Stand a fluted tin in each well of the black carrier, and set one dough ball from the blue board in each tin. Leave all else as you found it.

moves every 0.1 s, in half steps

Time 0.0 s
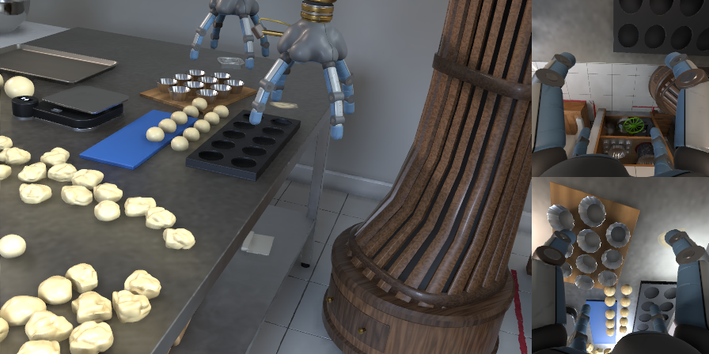C526 R487604658500600500549500413196t500390679i609500679m500609679r391500679e540540748 L530599529500600500451500587195t500610679i610500679m500390679r390500679e586536617

R502498499 L502498499
B502503498
B508510493
R502498499 B516519487
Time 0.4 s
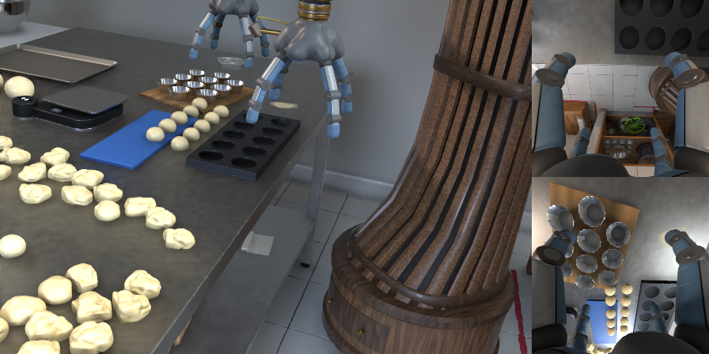C526 R487604658500600500548499412196t500390679i609500679m500609679r391500679e540540747 L527598528500600500452500588195t500610679i610500679m500390679r390500679e585536615

B524528480
B530536475
B535542471
B539545469
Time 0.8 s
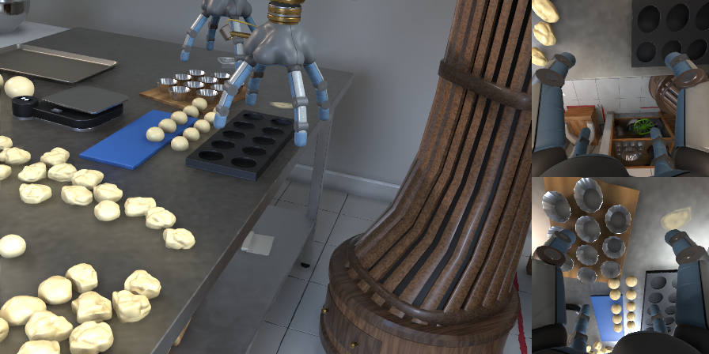C526 R482604649500600500541500409196t500390679i609500679m500609679r391500679e542540735 L512599516500600500459500591195t500610679i610500679m500390679r390500679e578536600

B541546467
L503498505 B540546466
B538545467
B535541471
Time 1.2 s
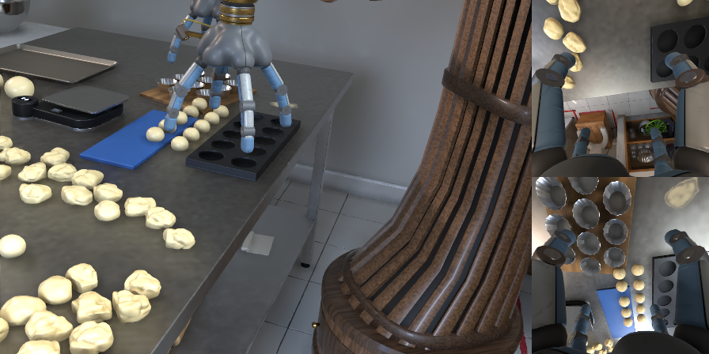C526 R475604641500600500531500405196t500390679i609500679m500609679r391500679e545540721 L492599506500600500469500595195t500610679i610500679m500390679r390500679e566536583

B531535475
B525529480
B517521485
B509511492
